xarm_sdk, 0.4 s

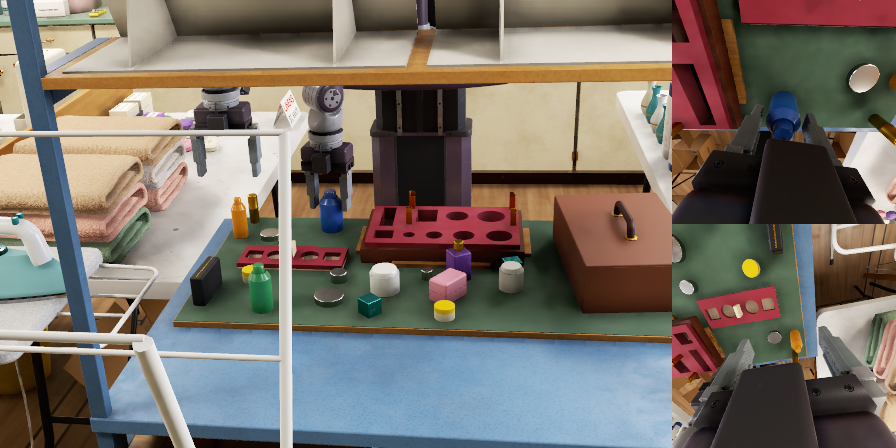R 471 -309 192, 0 0 -100, 0 -100 0, 94. L 341 -147 72, 0 0 -100, -17 -98 0, 58. Base. Camera 1955 171 750, -90 -17 -40, -16 98 -6
right.set_servo_cartesian([471.0, -308.9, 192.1, -180.0, 0.1, 0.0])
right.set_gripper_position(850)
left.set_servo_cartesian([341.3, -147.0, 71.7, -180.0, 0.3, -10.0])
left.set_gripper_position(524)
base.move(0.0, 0.0, 0.0)

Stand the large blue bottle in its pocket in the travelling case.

right.set_servo_cartesian([470.8, -308.8, 192.1, -180.0, 0.0, 0.0])
left.set_servo_cartesian([340.8, -146.8, 61.0, -180.1, 0.1, -10.0])
base.move(-0.2, 0.0, 0.0)
